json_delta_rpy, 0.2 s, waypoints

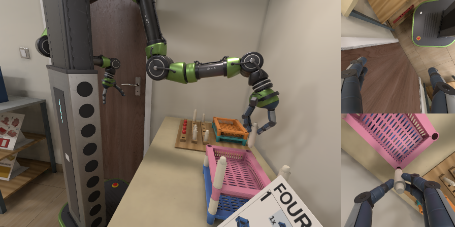R 235 -705 226, 1 1 -100, 11 99 1, 12, tips 0 -14 144, 12 15 146, -12 13 146. L 207 206 164, 29 -3 -96, -95 9 -29, 126, tips 0 75 145, 12 -74 147, -12 -74 147. Base. Camera -393 -795 437, 75 59 -31, 64 -76 8

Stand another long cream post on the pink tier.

{"right": {"position": {"x": 0.2, "y": -0.3, "z": -3.2}, "rotation": {"roll": -0.4, "pitch": 0.1, "yaw": 0.1}, "grip": 0.00, "thumb": {"thumb_x": 0.0, "thumb_y": 17.6, "thumb_z": -8.0}, "index": {"index_x": 0.0, "index_y": -16.3, "index_z": -6.9}, "middle": {"middle_x": 0.0, "middle_y": -14.9, "middle_z": -6.2}}, "left": {"position": {"x": 0.7, "y": 1.1, "z": -0.4}, "rotation": {"roll": 0.1, "pitch": -0.6, "yaw": -0.6}}, "base": {"forward": 0.2, "left": -0.1, "turn_left": 0.1}}
